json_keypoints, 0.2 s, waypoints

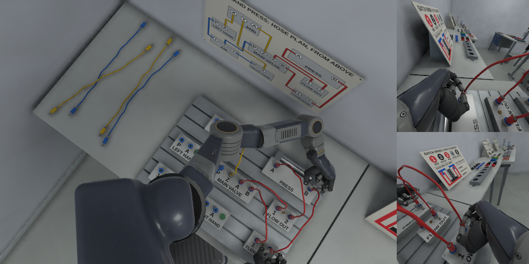R 354 31 61, 35 63 -70, 88 -48 0, 2, tips 18 35 106, 19 58 108, 6 45 63, -10 43 56, -22 42 51. L 523 207 72, -36 -64 -68, -87 50 -2, 2, tips 18 -34 106, 19 -58 108, 6 -45 62, -11 -43 56, -22 -42 50. Base. Camera 131 215 1237, 3 20 -98, 99 -12 0
{"right": {"points": [312.0, -44.1, 144.7, 344.1, 36.6, 61.2, 363.2, 26.2, 61.2], "thumb": [18.2, 34.8, 106.2], "index": [18.7, 57.9, 108.3], "middle": [6.3, 45.3, 62.5], "ring": [-10.4, 42.8, 55.9], "little": [-22.2, 41.7, 50.8]}, "left": {"points": [565.4, 284.4, 153.4, 513.1, 212.7, 71.8, 532.3, 201.7, 72.2], "thumb": [17.9, -34.3, 106.2], "index": [18.8, -57.6, 108.1], "middle": [6.2, -45.3, 62.4], "ring": [-10.5, -43.2, 55.9], "little": [-22.3, -42.0, 50.4]}, "base": [0.0, 0.0, 0.000]}

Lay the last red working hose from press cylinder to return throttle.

{"right": {"points": [311.9, -43.5, 138.9, 344.2, 36.9, 55.2, 362.5, 26.9, 55.3], "thumb": [20.1, 58.1, 90.6], "index": [23.3, 35.4, 91.8], "middle": [6.3, 44.5, 63.2], "ring": [-10.5, 42.8, 56.0], "little": [-22.3, 41.6, 51.0]}, "left": {"points": [565.5, 285.4, 148.0, 514.1, 213.1, 66.6, 531.4, 203.2, 66.9], "thumb": [20.8, -58.8, 89.7], "index": [23.6, -35.1, 91.1], "middle": [6.2, -44.6, 63.2], "ring": [-9.9, -43.4, 56.5], "little": [-21.3, -41.9, 51.4]}, "base": [-0.7, 0.1, 0.000]}
